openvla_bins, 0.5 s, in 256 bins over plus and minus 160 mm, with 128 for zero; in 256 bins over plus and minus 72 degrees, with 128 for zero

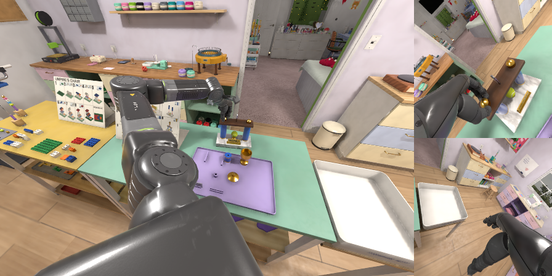R 507 223 88, 1 73 68, 91 -29 29, 96, tips 15 -12 123, 21 106 124, 4 106 125, -13 107 122, -28 104 102. L 97 -109 772, 0 74 68, -58 55 -60, 16, tips 16 -29 124, 24 -59 126, 6 -61 125, -10 -43 56, -22 -42 51. Base. Head 66 42. Camera 612, -1 -73 -68

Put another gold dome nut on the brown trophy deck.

128 128 128 128 128 128 255 128 128 128 128 128 128 128 128 128 128 128 128 128 128 128 127 128 128 129 180 175 4 128 128 128 128 128 128 128 128 128 128 128 128 128 128 128 128 128 128 128 128
